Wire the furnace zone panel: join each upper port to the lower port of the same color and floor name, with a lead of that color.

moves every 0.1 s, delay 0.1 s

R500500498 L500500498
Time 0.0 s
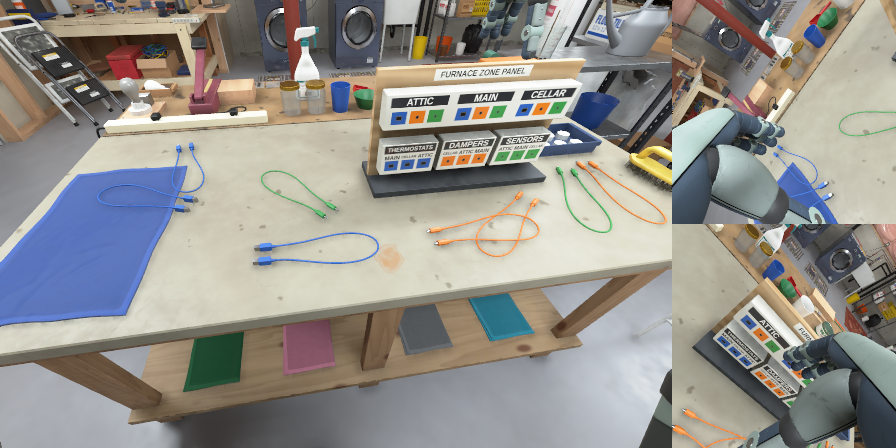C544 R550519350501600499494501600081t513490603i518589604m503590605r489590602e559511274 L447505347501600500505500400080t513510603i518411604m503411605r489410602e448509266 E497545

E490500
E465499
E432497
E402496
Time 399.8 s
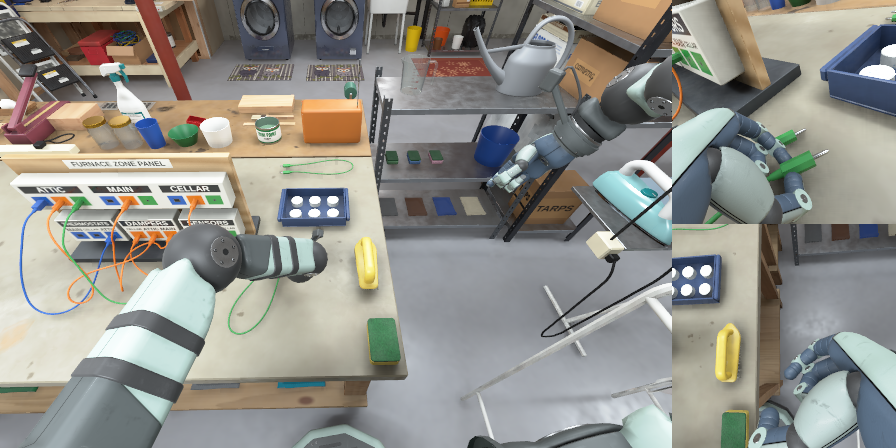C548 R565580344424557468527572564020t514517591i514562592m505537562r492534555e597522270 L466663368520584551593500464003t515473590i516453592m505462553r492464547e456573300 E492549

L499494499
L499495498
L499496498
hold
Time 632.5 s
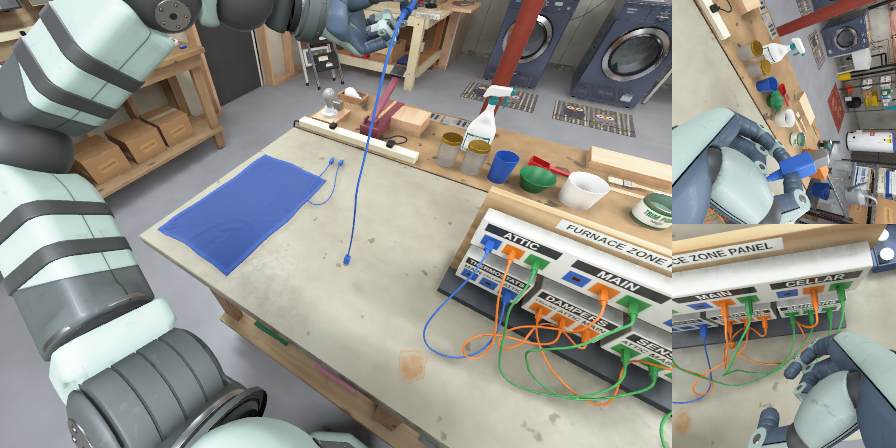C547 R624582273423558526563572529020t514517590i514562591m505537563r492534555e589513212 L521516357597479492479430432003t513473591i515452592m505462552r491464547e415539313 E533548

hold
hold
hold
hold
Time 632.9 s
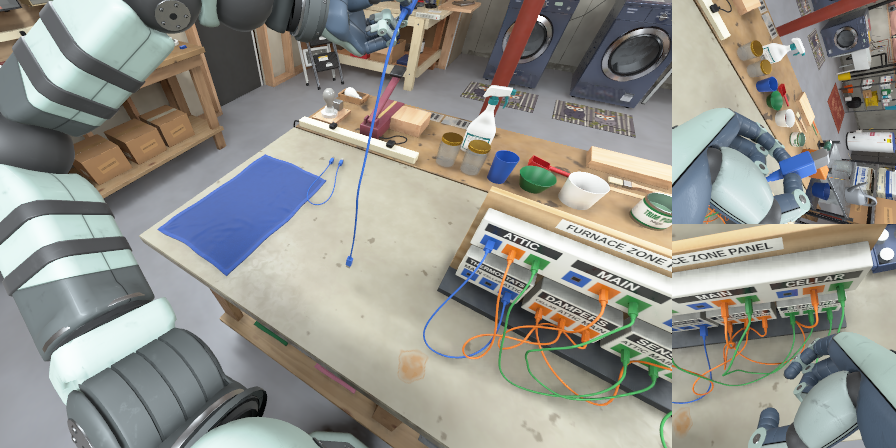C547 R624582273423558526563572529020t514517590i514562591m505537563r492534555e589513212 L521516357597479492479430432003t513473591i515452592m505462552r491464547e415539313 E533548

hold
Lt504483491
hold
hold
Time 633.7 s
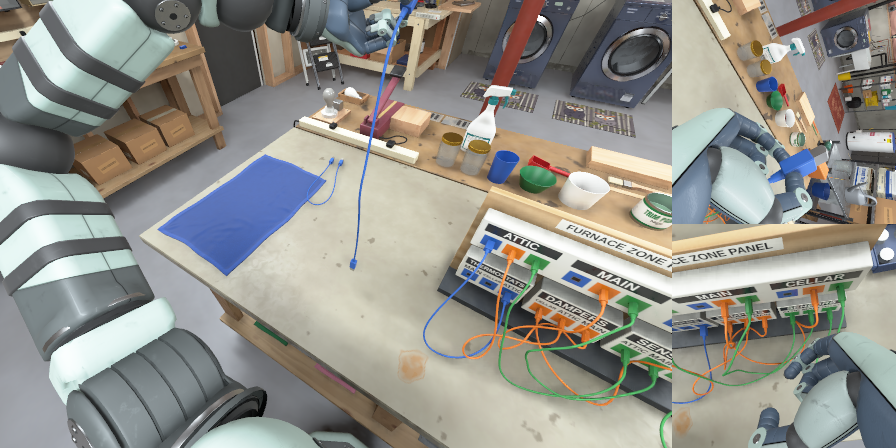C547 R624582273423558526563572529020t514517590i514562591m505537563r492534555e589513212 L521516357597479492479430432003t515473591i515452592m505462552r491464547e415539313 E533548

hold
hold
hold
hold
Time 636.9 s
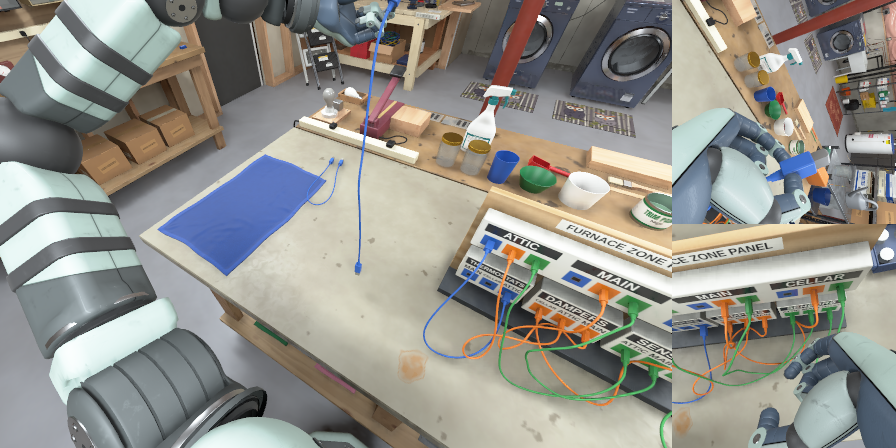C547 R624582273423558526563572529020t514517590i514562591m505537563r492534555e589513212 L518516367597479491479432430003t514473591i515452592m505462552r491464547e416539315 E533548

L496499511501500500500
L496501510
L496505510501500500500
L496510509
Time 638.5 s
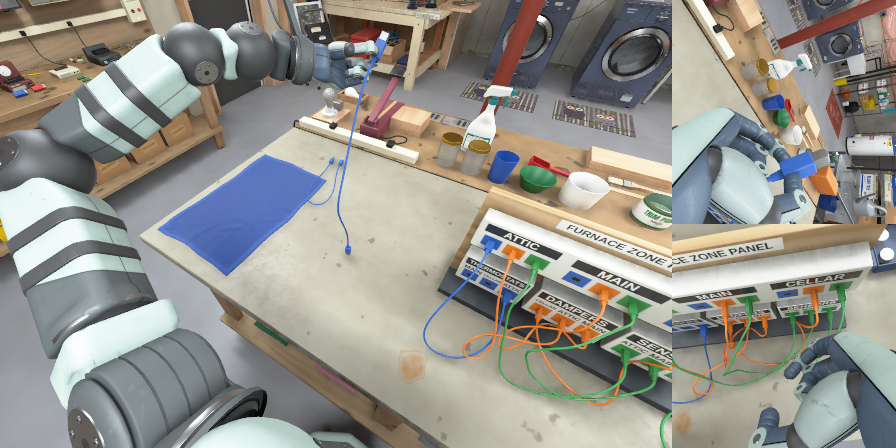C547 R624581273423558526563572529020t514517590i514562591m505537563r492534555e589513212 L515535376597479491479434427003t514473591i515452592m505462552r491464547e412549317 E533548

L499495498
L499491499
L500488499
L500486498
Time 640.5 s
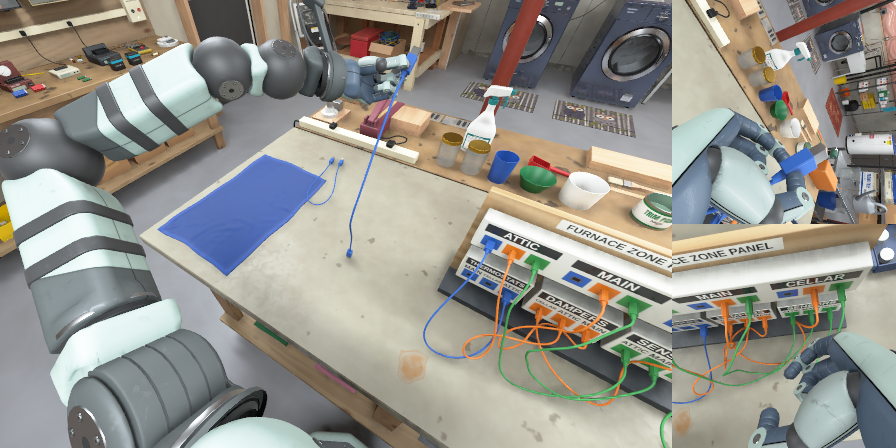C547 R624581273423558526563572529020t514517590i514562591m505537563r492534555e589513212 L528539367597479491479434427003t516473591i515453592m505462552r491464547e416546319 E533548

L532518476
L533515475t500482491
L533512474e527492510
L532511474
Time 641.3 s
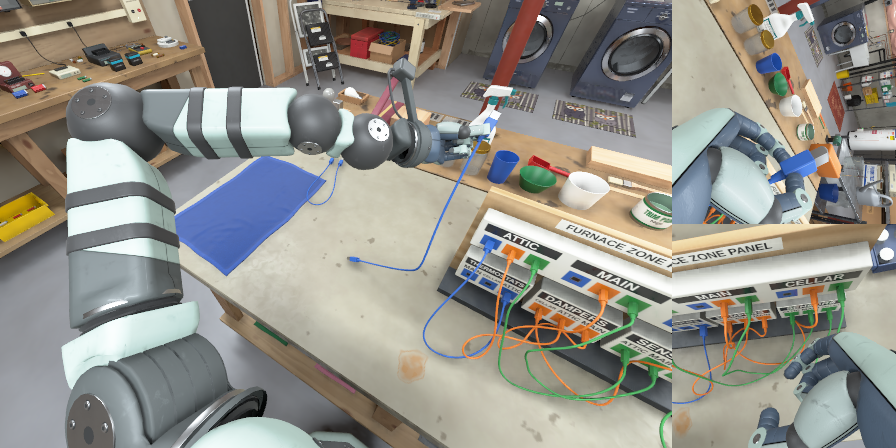C547 R624582273423558526563572529020t514517590i514562591m505537563r492534555e589513212 L556554347598480491480433429003t515473591i515452592m505462552r491464547e436540326 E533548

L497544494488500506500
L492549497486501507500
L491551498485501507500
L491552498485500506500
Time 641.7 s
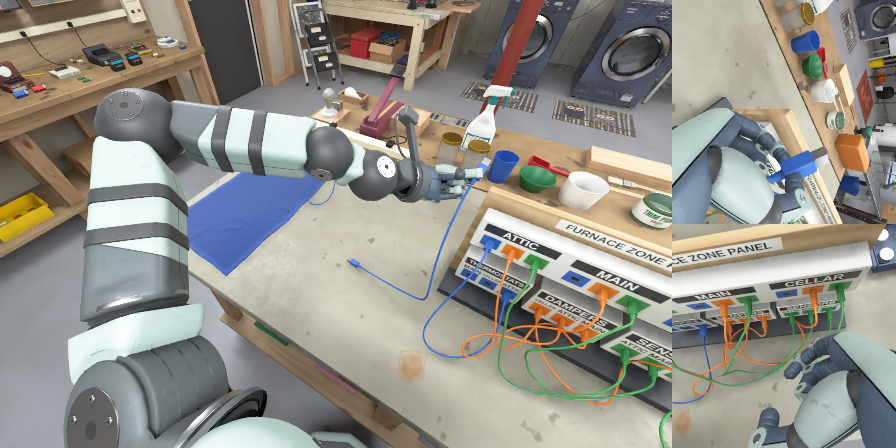C547 R624582273423558526563572529020t514517590i514562591m505537563r492534555e589513212 L557573344599487493486420442003t514473591i515452592m505462552r491464547e439543328 E533548

L491552498484500506500
L492552498483500506500
L491552498483500505500
L492550497483500505500
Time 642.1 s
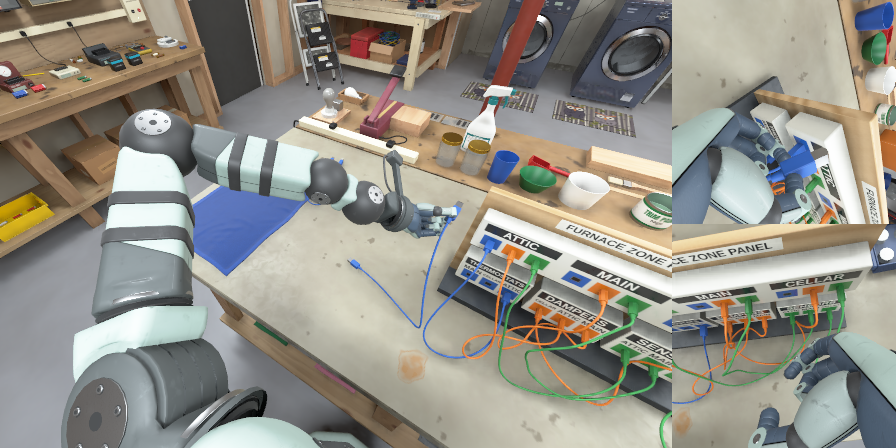C547 R624582273423558526563572529020t514517590i514562591m505537563r492534555e589513212 L554597344600495496494407464003t514473591i515452592m505462552r491464547e440551332 E533548

L493549498484499505500e506524507
L497547496486499504500
L502543495488499503500
L509538493492500502500
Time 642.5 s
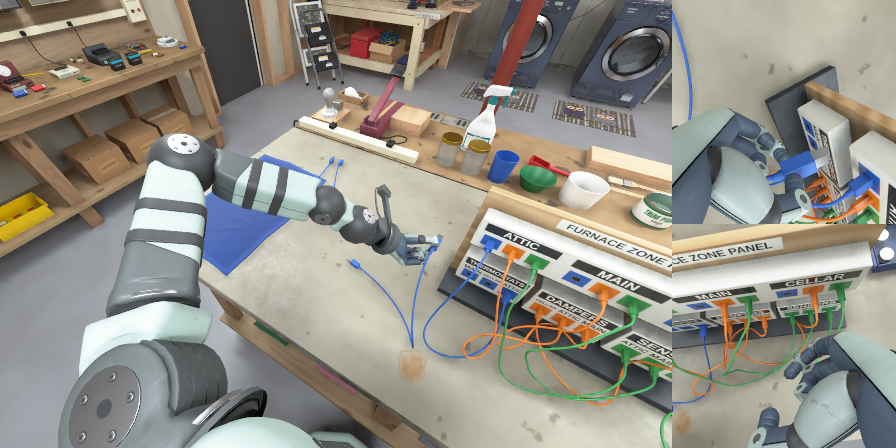C547 R624581273423558526563572529020t514517590i514562591m505537563r492534555e589513212 L552619343600500497500401487003t514473591i515452592m505462552r491464547e443561335 E533548

L515535492496500501500
L519531491
L521528490
L522524489
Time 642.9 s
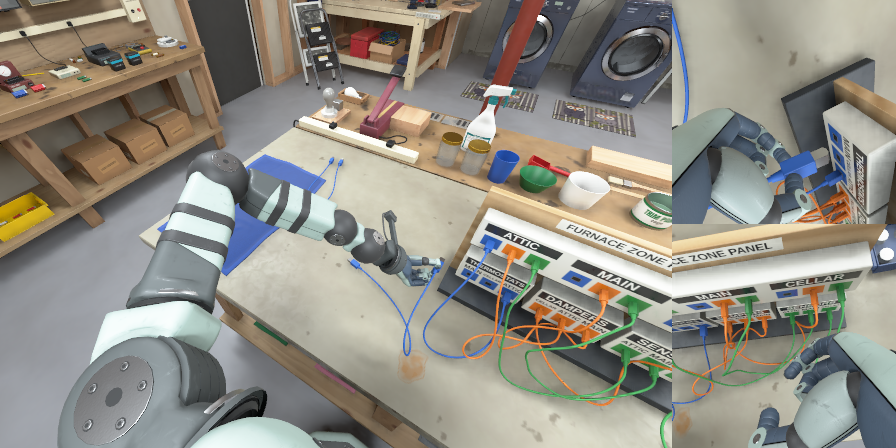C547 R624581273423558526563572529020t514517590i514562591m505537563r492534555e589513212 L558635340600502497502400495003t514473591i515452592m505462552r491464547e453570337 E533548

L523520489
L524515489
L524511489
L524508489
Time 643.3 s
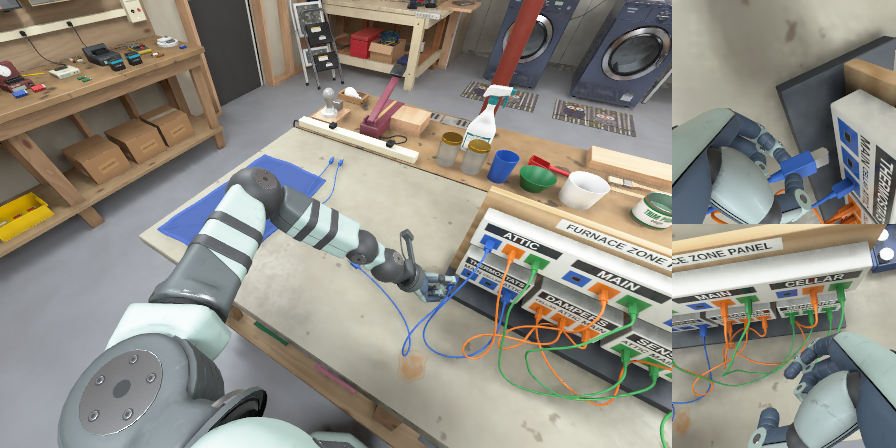C547 R624581273423558526563572529020t514517590i514562591m505537563r492534555e589513212 L569645336600502497502400495003t514473591i515452592m505462552r491464547e466577337 E533548

L522507490t503482489i504517488
L519505492
L517503493
L514501494
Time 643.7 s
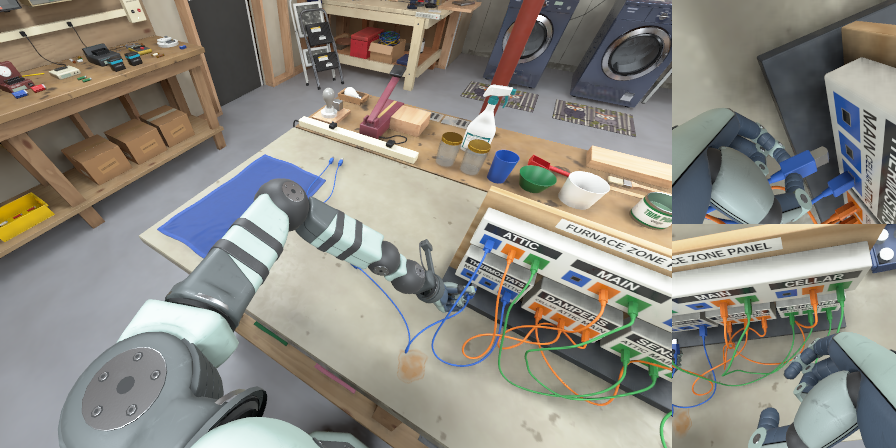C547 R624581273422558526563572529020t514517590i514562591m505537563r492534555e588513212 L579649332600502497502400495003t515473591i515452592m505462552r491464547e476581334 E533548

L511501494
L507500496
hold
hold
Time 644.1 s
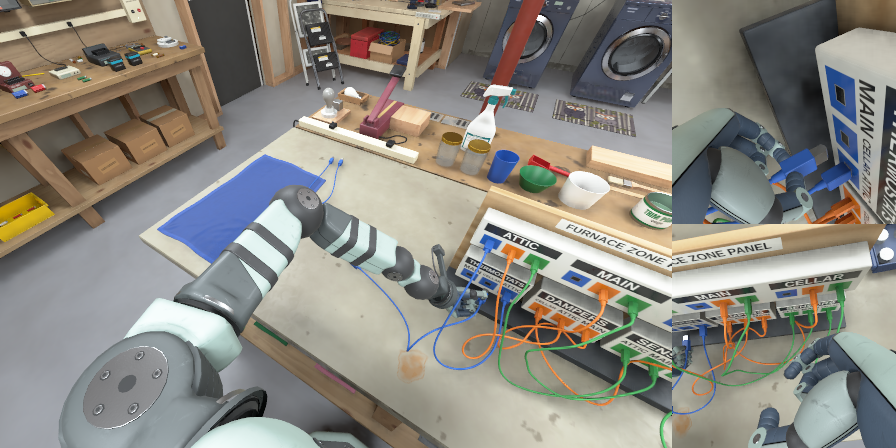C547 R624581273422558526563572529020t514517590i514562591m505537563r492534555e588513212 L585649330600502497502400495003t516473591i515452592m505462552r491464547e481582332 E533548

hold
hold
hold
L498500500
L498499501
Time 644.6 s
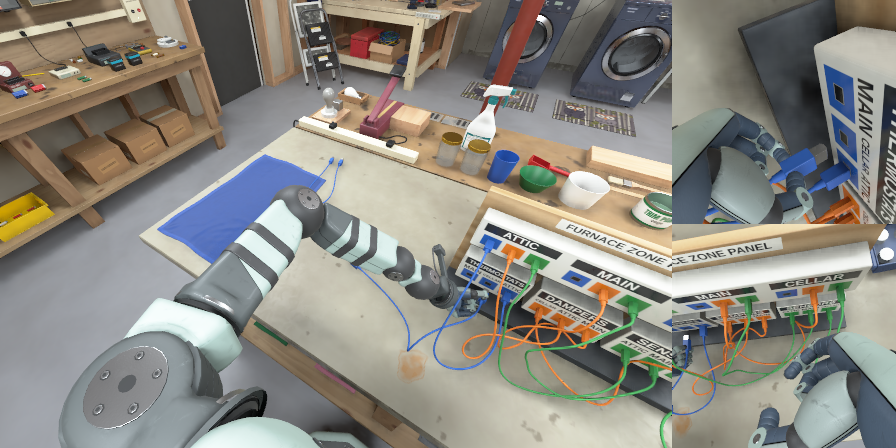C547 R624581273422558526563572529020t514517590i514562591m505537563r492534555e589513212 L585649330600502497502400495003t516473591i515452592m505462552r491464547e481582332 E533548

hold
L498499500
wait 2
L500500499
L502500498
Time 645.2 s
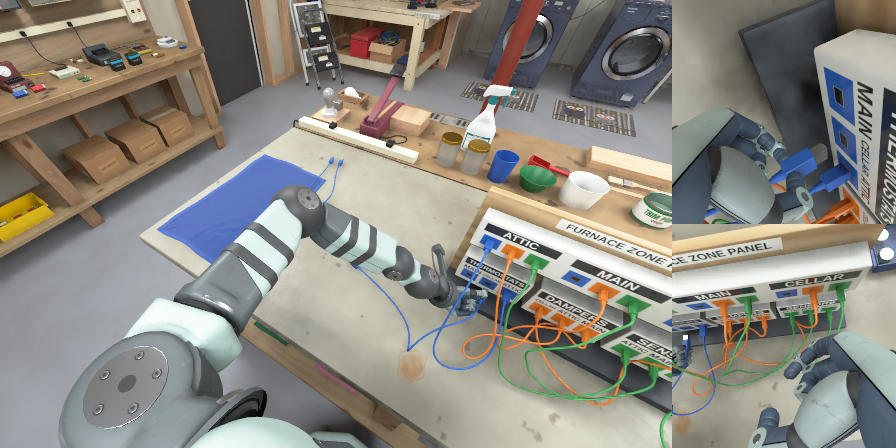C547 R624581273422558526563572529020t514517590i514562591m505537563r492534555e589513212 L585649330600502497502400495003t516473591i515452592m505462552r491464547e481582333 E533548

L502499498
Lt500482490
hold
hold
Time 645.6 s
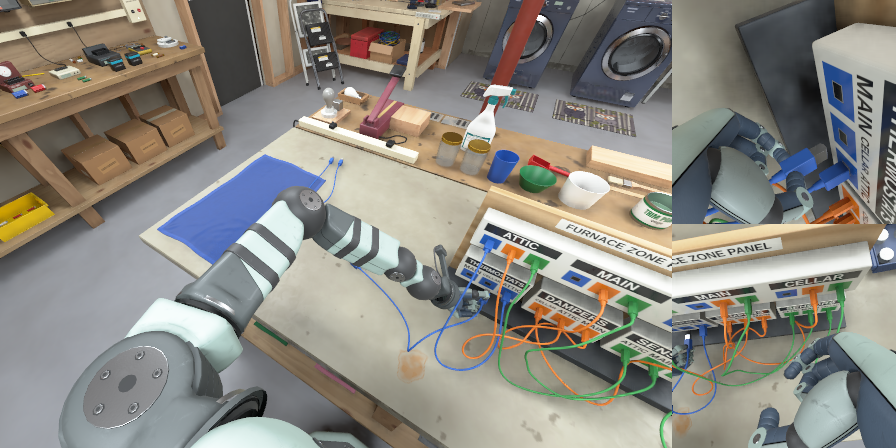C547 R624581273422558526563572529020t514517590i514562591m505537563r492534555e588513212 L586650330600502497502400495003t516473591i515452592m505462552r491464547e482582332 E533548

hold
hold
hold
hold
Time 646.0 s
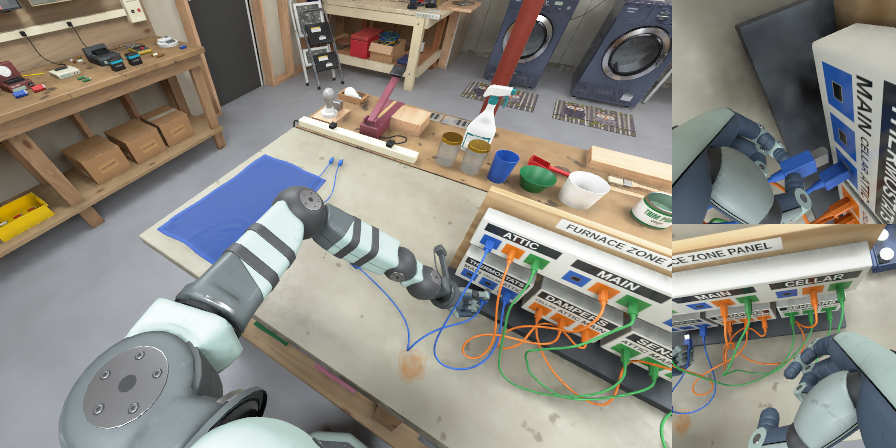C547 R624581273422558526563572529020t514517590i514562591m505537563r492534555e589513212 L586649330600502497502400495003t514473591i515452592m505462552r491464547e482582332 E533548

hold
hold
hold
hold
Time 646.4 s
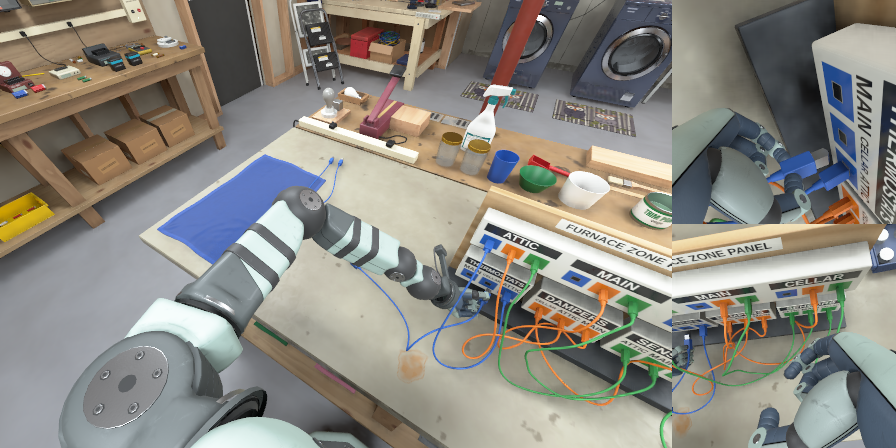C547 R624581273422558526563572529020t514517590i514562591m505537563r492534555e588513212 L586649330600502497502400495003t514473591i515452593m505462552r491464547e482582332 E533548

hold
hold
hold
L498499500499500500500
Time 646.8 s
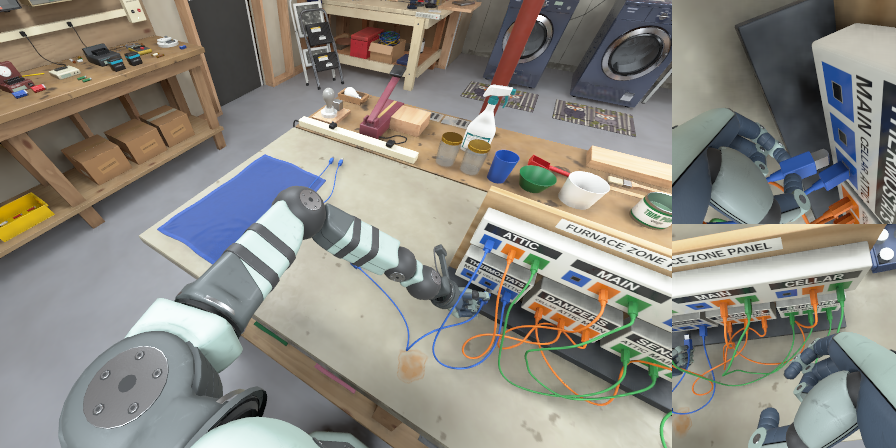C547 R624581273422558526563572529020t514517590i514562591m505537563r492534555e588513212 L586649330600502497502400495003t513473591i515452593m505462552r491464547e482582332 E533548

L498499503493498502500
L497499505488496504500
L497499504491497503500
hold
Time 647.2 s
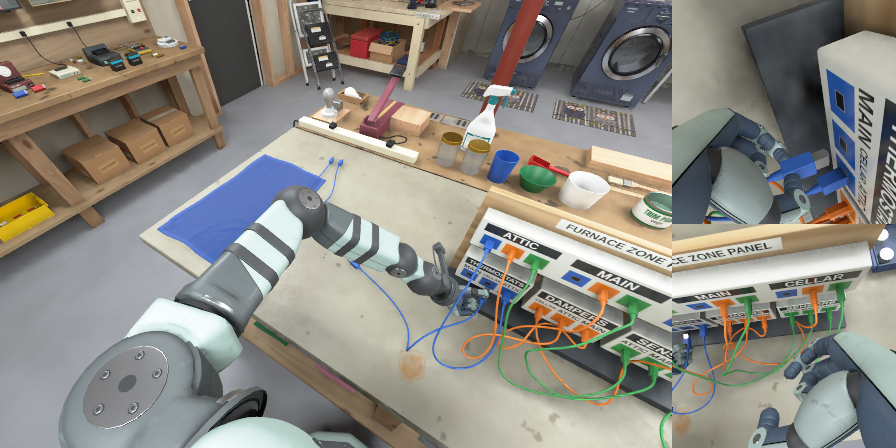C547 R624581273422558526563572529020t514517590i514562591m505537563r492534555e588513212 L586650331600505500505400505003t513473591i515452593m505462552r491464547e481582332 E533548

hold
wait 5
L499499500
L500499501
L501499502
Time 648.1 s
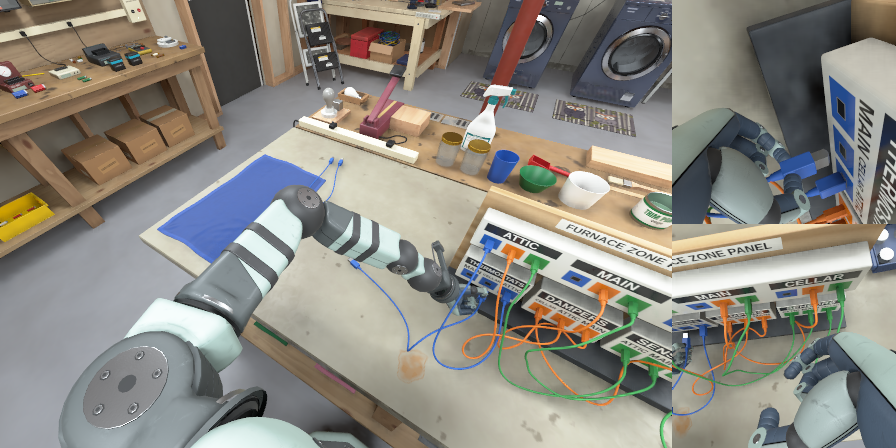C547 R624581273422558526563572529020t514517590i514562591m505537563r492534555e588513212 L586650332600506500506400508003t513473591i515452593m505462552r491464547e481582332 E533548

L501500502
L501500502499501500500
L501499502
L501499503t504483490
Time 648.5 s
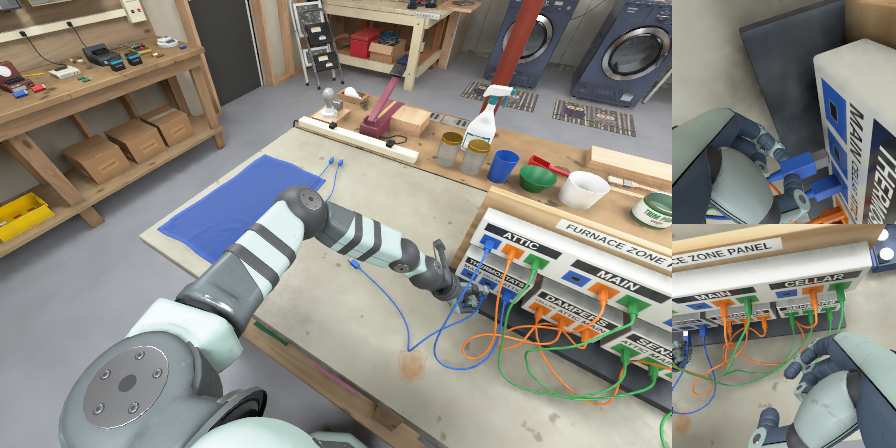C547 R624581273422558526563572529020t514517590i514562591m505537563r492534555e588513212 L587650333600506500506401509003t513473591i515452593m505462552r491464547e482582332 E533548

L501499502
L500499502
L500498502
L500499502
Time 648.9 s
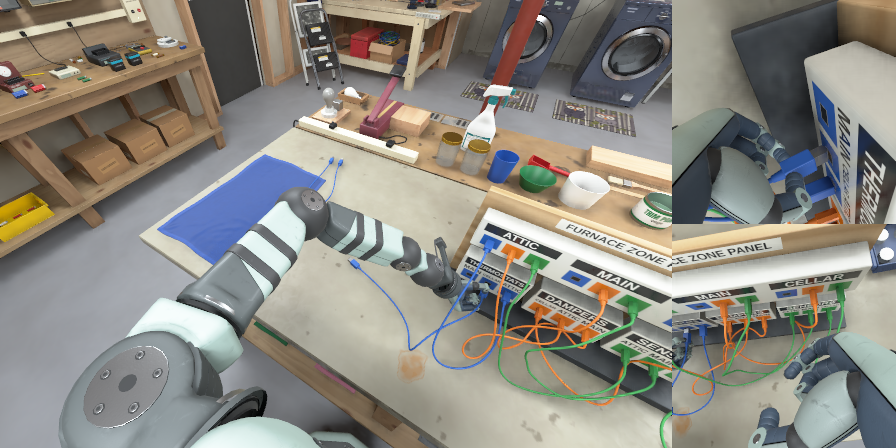C547 R624581273422558526563572529020t514517590i514562591m505537563r492534555e588513212 L587650334600506499506401509003t515473591i515452592m505462552r491464547e483582332 E533548

hold
L500500501
L501500502
L501500503
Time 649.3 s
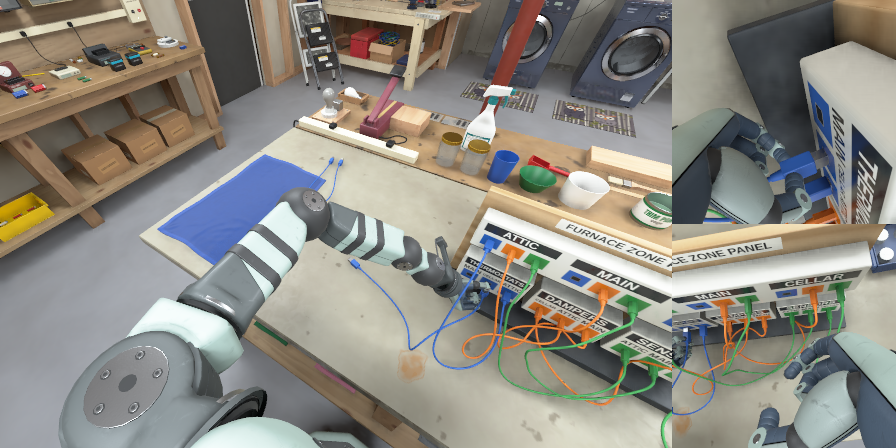C547 R624581273423558526563572529020t514517590i514562591m505537563r492534555e589513212 L588650335600506499506401509003t515473591i515452592m505462552r491464547e484582332 E533548

L498499500
hold
hold
Lt502481490
hold
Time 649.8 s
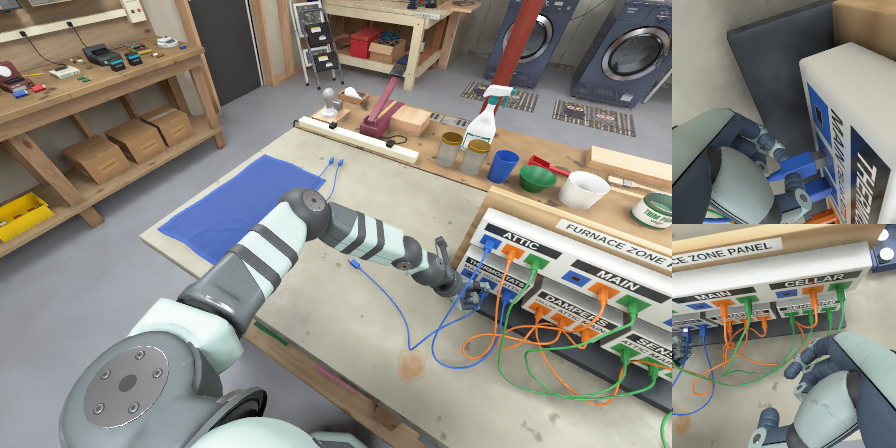C547 R624581273422558526563572529020t514517590i514562591m505537563r492534555e589513212 L588650335600506499506401509003t514473591i515452593m505462552r491464547e484582332 E533548

hold
hold
hold
hold
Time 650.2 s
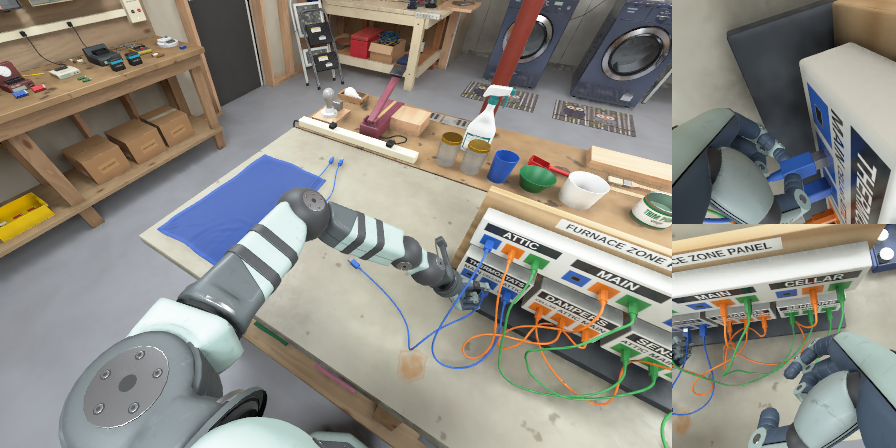C547 R624581273422558526563572529020t514517590i514562591m505537563r492534555e589513212 L588650335600506499506401509003t514473591i515452593m505462552r491464547e484582332 E533548

L499500500
L500500500501499500500
L500500500
L499500500
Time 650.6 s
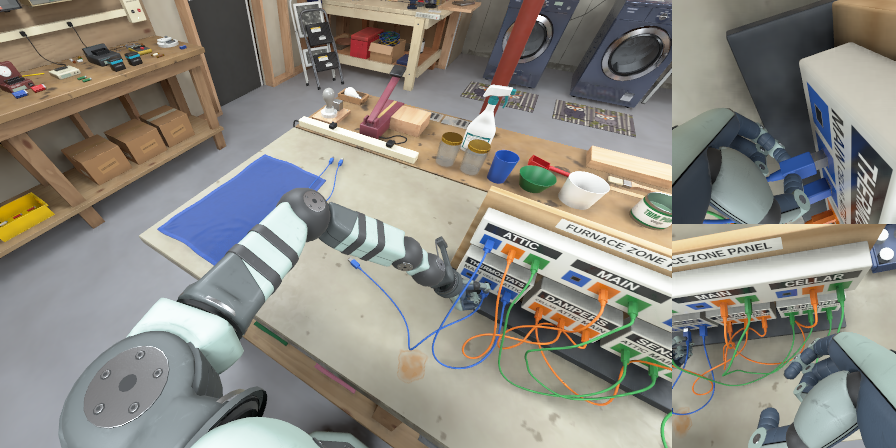C547 R624581273422558526563572529020t514517590i514562591m505537563r492534555e589513212 L588650335600506500506401508003t513473591i515452593m505462552r491464547e484583332 E533548

L498500501
L497499502
L497498502
L497497502
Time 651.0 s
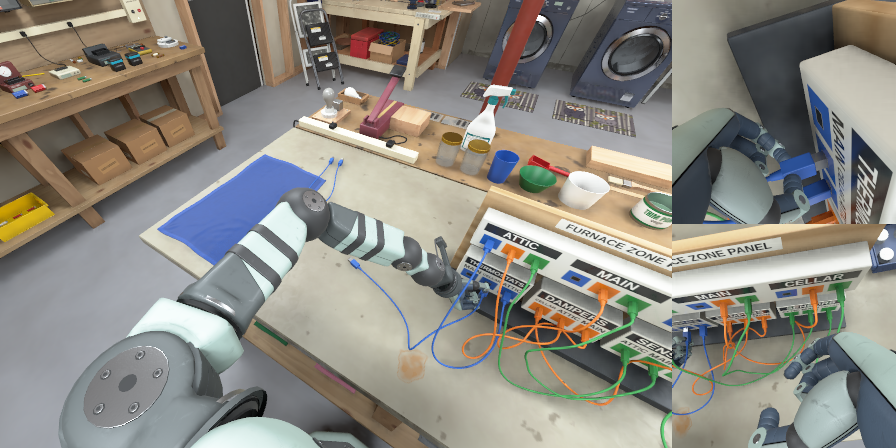C547 R624581273422558526563572529020t514517590i514562591m505537563r492534555e589513212 L588650335600506500506401508003t513473591i515452593m505462552r491464547e484582332 E533548

L498497501
L500497500500500500500
L501498499
L501499498
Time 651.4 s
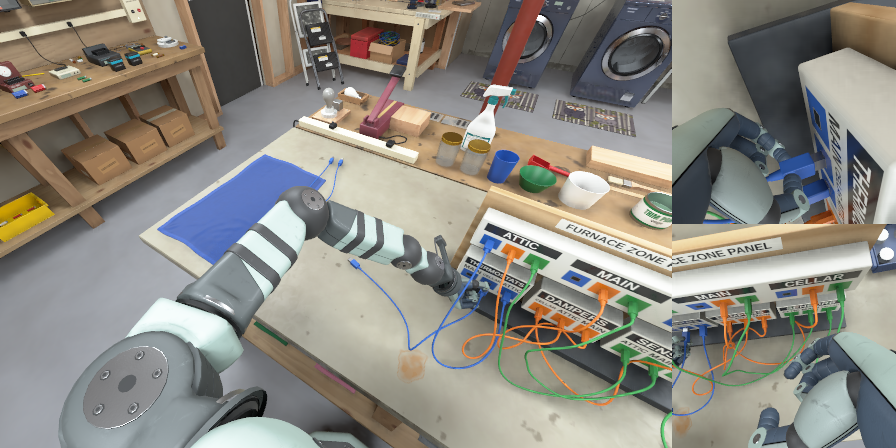C547 R624581273422558526563572529020t514517590i514562591m505537563r492534555e589513212 L588649335600507500507401508003t513473591i515452593m505462552r491464547e483582332 E533548

L501500498
L501501499
hold
L498499501
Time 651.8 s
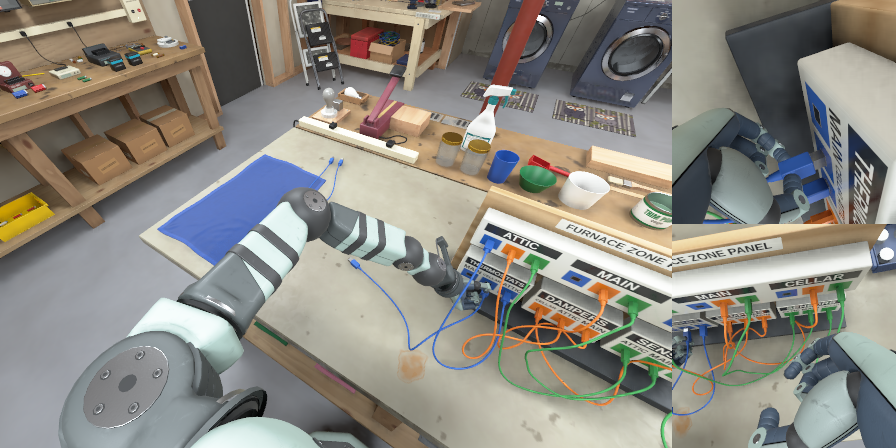C547 R624581273422558526563572529020t514517590i514562591m505537563r492534555e589513212 L588650335600506500506401508003t513473591i515452593m505462552r491464547e484582331 E533548

hold
L498499501
hold
hold
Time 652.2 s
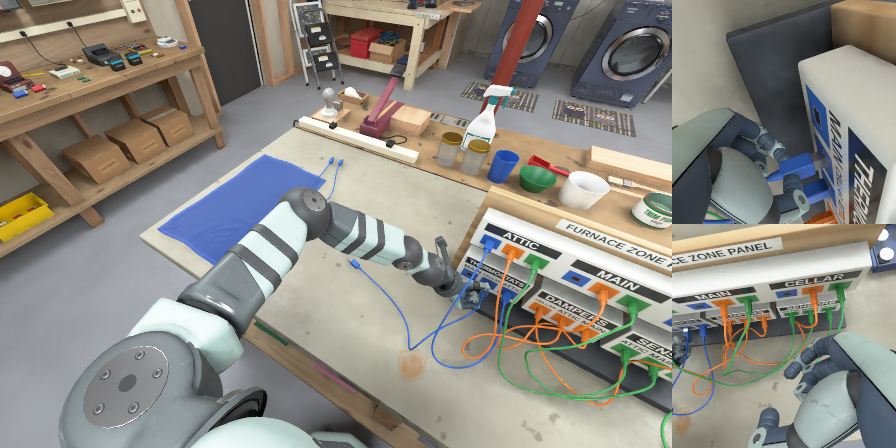C547 R624581273422558526563572529020t514517590i514562591m505537563r492534555e589513212 L588650335600507500506401508003t513473591i515452593m505462552r491464547e484582332 E533548

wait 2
L500499501500500501500
L501499502
L501499503
L501499503
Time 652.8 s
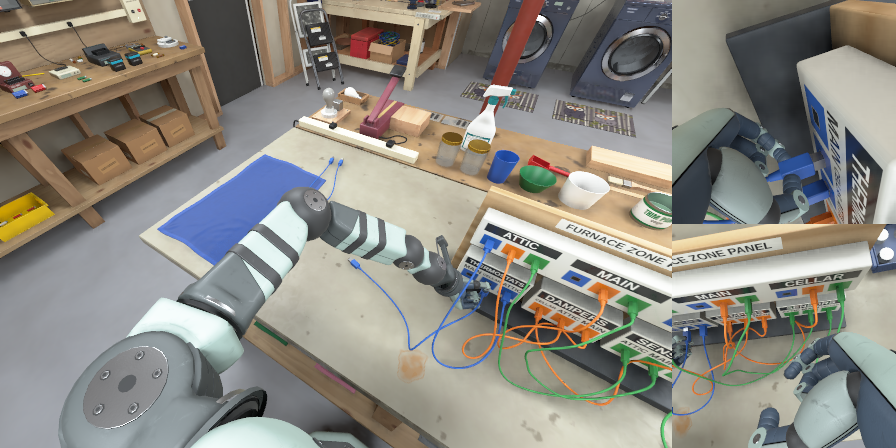C547 R624581273422558526563572529020t514517590i514562591m505537563r492534555e589513212 L588650336600508500508401508003t512473591i515452593m505462552r491464547e484582332 E533548

hold
L499499499
hold
hold
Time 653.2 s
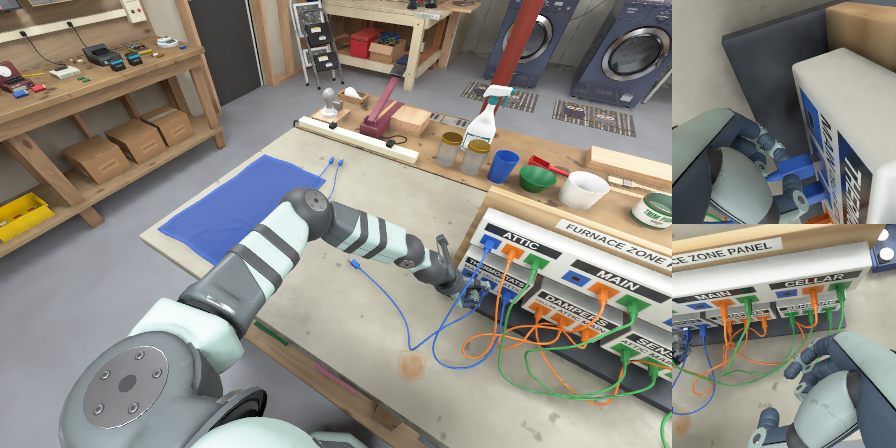C547 R624581273422558526563572529020t514517590i514562591m505537563r492534555e589513212 L588650336600508501507401508003t512473591i515452593m505462552r491464547e484582331 E533548

hold
hold
hold
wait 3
L500499500499500499500t506475483i506523480m500500501
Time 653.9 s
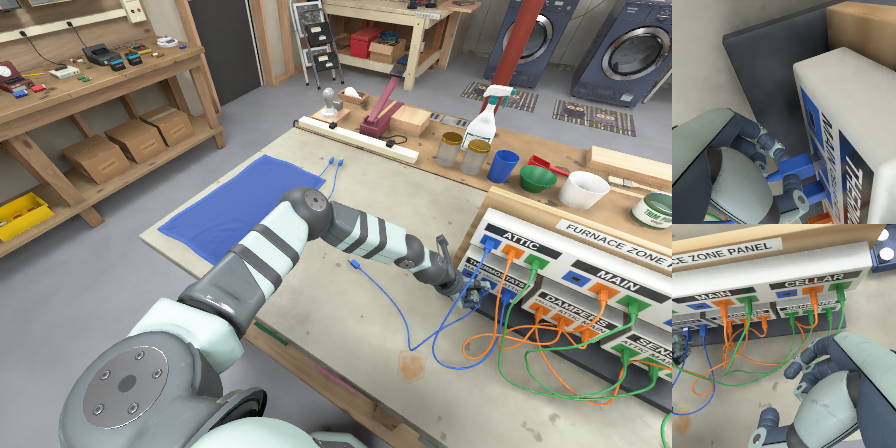C547 R624581273422558526563572529020t514517590i514562591m505537563r492534555e588513212 L588650336600507500507401508003t512473591i515452593m505462552r491464547e484582331 E533548

L502500503499499497500t506472479i507526476
L503499505499498498500t507472478i507526475
L503498507498498500500
L503498508498499501500m500500499
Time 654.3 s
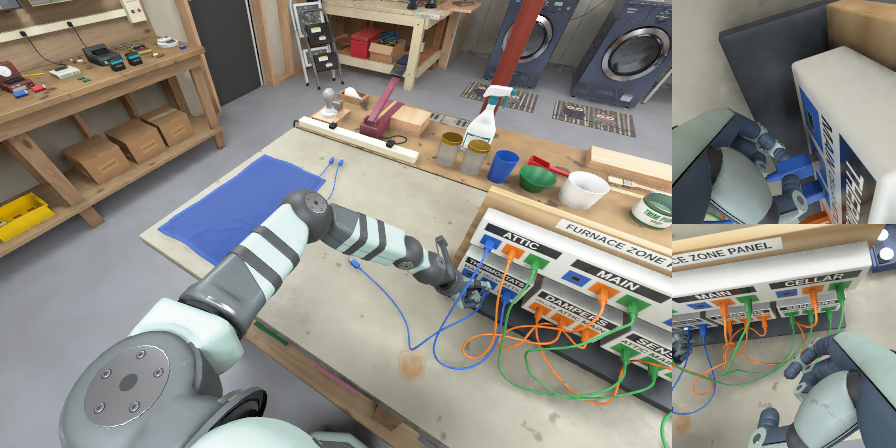C547 R624581273423558526563572529020t514517590i514562591m505537563r492534555e589513213 L589650336600505501505401510002t512472591i515451593m505462553r491464547e485583331 E533548

L503498508498499501500
L504497509498499502500
L504497510498499502500
L503498509498499501500t508474480i508528473
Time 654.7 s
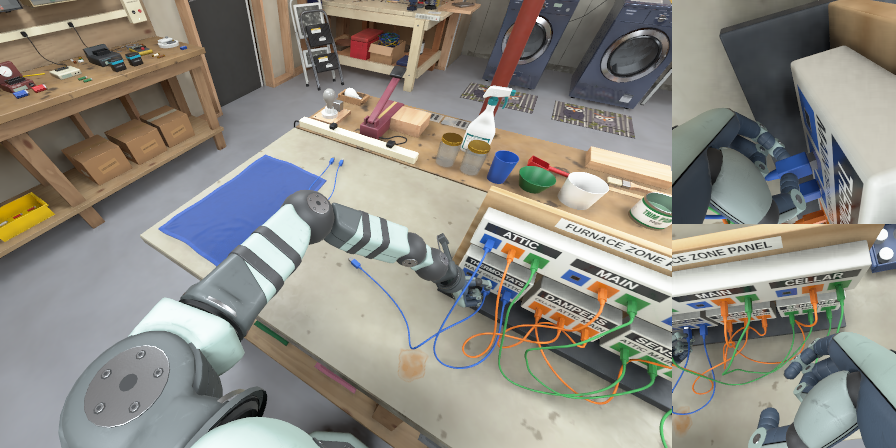C547 R625581274423558526563572529020t514517590i514562591m505537563r492534555e590514214 L591649338600508501508401514001t511471590i515450593m505462552r491464547e487583332 E533548

L502498508
L501498509499499500500
L501498510
L502497510
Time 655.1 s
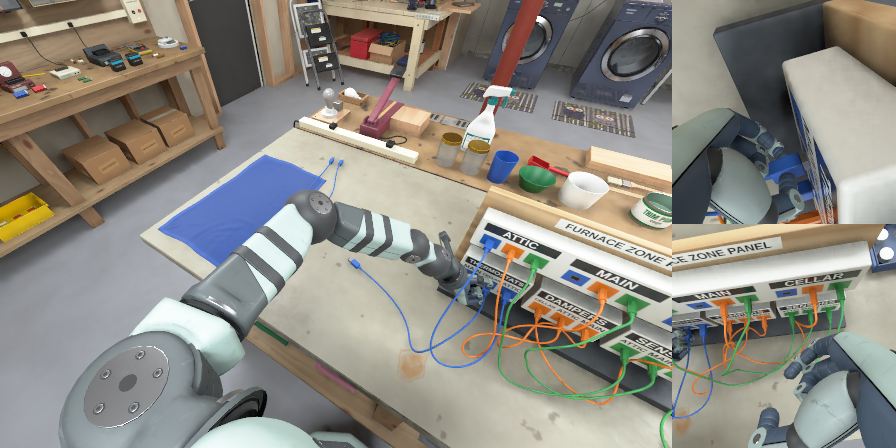C547 R624581274423558526563572529020t514517590i514562591m505537563r492534555e589514213 L591649338600509501509402516001t510470590i515450593m505462552r491464547e487583331 E533548

L503497510501499500500
L504498510
L504499510
L503499508
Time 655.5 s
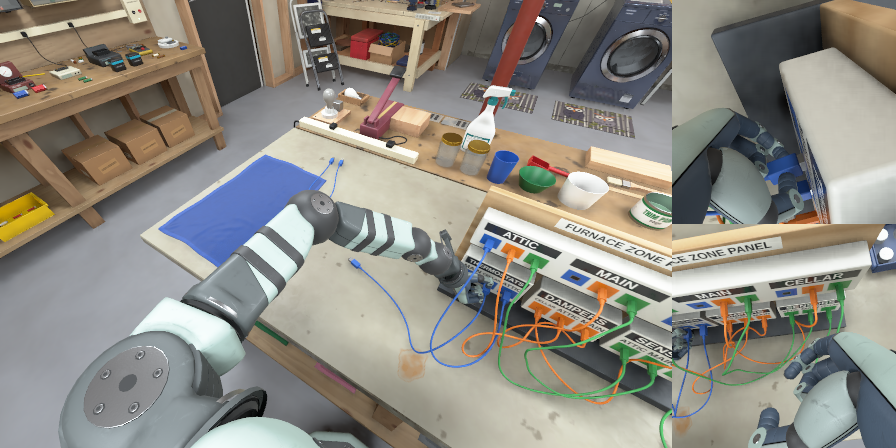C547 R625581274423558526563572529020t514517590i514562591m505537563r492534555e590514214 L592649339599510501510402517001t510470589i515450593m505462552r491464547e488583331 E533548

hold
hold
hold
L501500503500500500500
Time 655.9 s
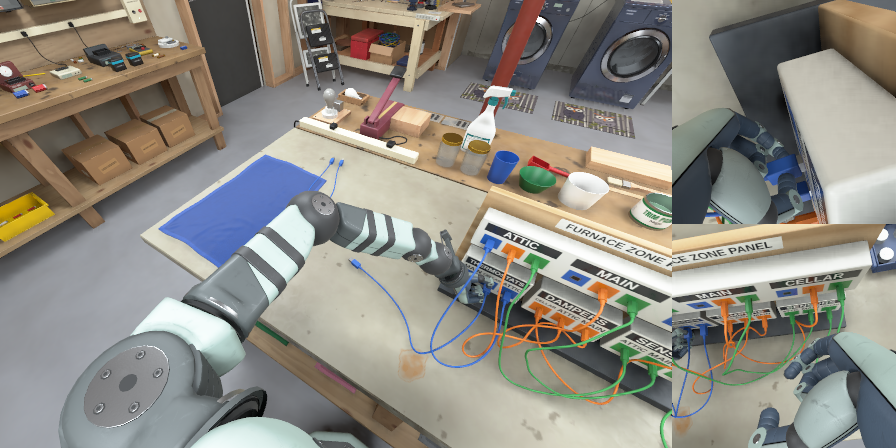C547 R625581274423558526563572529020t514517590i514562591m505537563r492534555e590514214 L592649339600510501510402516001t510470590i515450593m505462552r491464547e488583331 E533548

L502499504
L502499503
L501499501500500499500t509474481i507528476m500500501
Lt507480488i505523482m500500502r500501502
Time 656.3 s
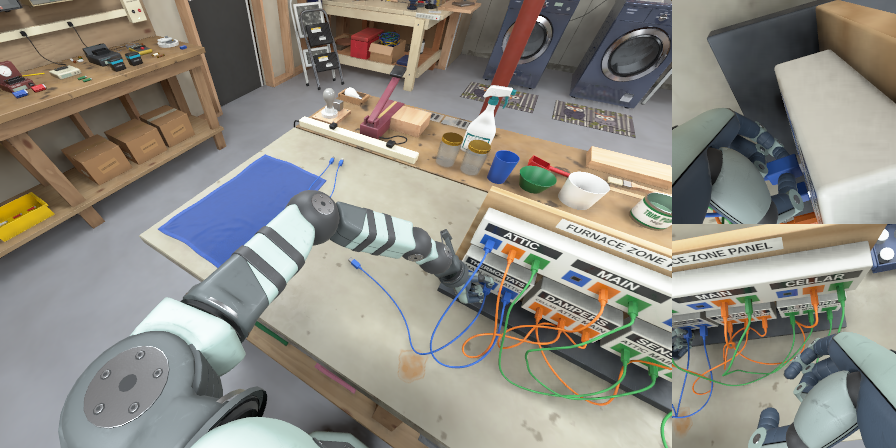C547 R625581274423558526563572529020t514517590i514562591m505537563r492534555e589514213 L592649339599510500510402516001t510470590i515450593m505462552r491464547e488582330 E533548

Lt505495497i502507494m500501503r500501504
Lt504507501i499494498m500501508r500502507
Lt504509501i499492498m500501506r500501507
Lt503510501i498491499m500500506r500501506
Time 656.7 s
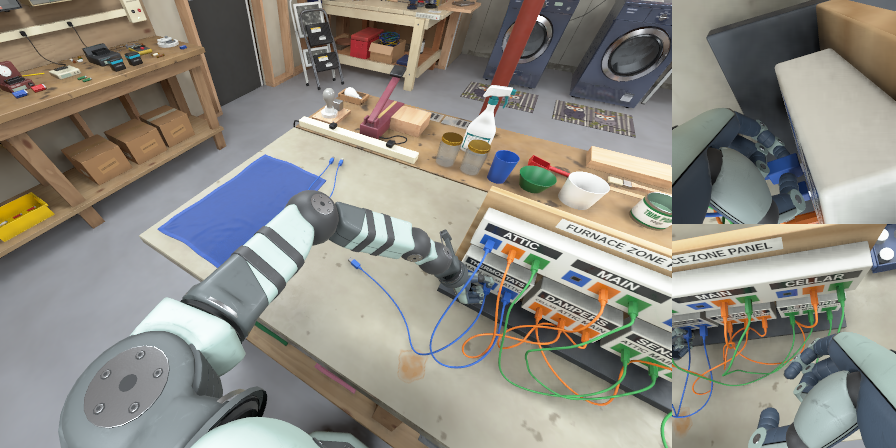C547 R624581273423558526563572529020t514517590i514562591m505537563r492534555e589513213 L591649339600510500509402517002t512471590i516449592m505463555r491466551e488583330 E533548

L502499501500500500500t501505500i499496500m500500505r500500505
Lt500501500m500500505
L502500499501500499500i500501500m500499506
L500501496505502497500m500499507
